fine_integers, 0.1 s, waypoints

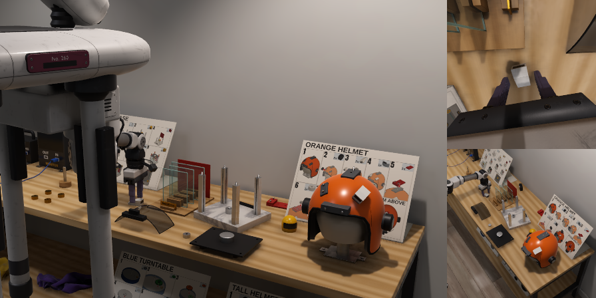R 794 394 31, 0 0 -100, -96 -29 0, 52. Base. Camera -626 -981 752, 80 55 -26, 57 -82 2
79359,39356,3069,25208,-18702,9,5198,0,0,0

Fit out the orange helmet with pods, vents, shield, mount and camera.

79328,39387,1630,25215,-18723,13,5198,4,9,9
